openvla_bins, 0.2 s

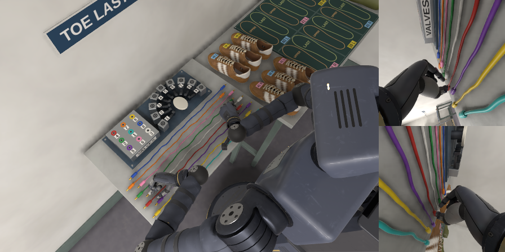R 208 -71 1176, 55 -26 80, -74 -59 32, 4, tips 15 33 124, 16 60 125, 6 43 75, -10 40 66, -21 39 60. L -137 274 1018, -51 81 30, 74 59 -32, 4, tips 15 -33 125, 16 -60 126, 6 -44 74, -10 -40 66, -22 -39 60. Base. Camera 1056, -3 -45 -89

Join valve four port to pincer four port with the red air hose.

133 128 138 126 128 129 12 128 128 128 128 128 128 128 128 128 128 128 128 128 128 128 126 135 135 126 128 128 10 128 128 128 128 128 128 128 128 128 128 128 128 128 128 128 128 128 128
